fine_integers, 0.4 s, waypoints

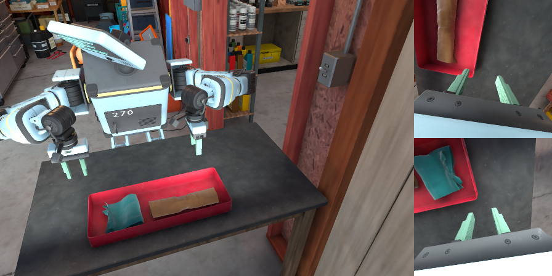R 515 -228 149, 0 -1 -100, 2 -100 1, 40. L 498 197 152, 0 0 -100, -100 1 0, 60. Base. Camera 1329 -24 782, -78 25 -57, 31 95 0
51466,-22761,14949,31316,256,-3,3977,49783,19713,15173,-22149,22269,-42,6044,0,0,0

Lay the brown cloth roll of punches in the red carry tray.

done
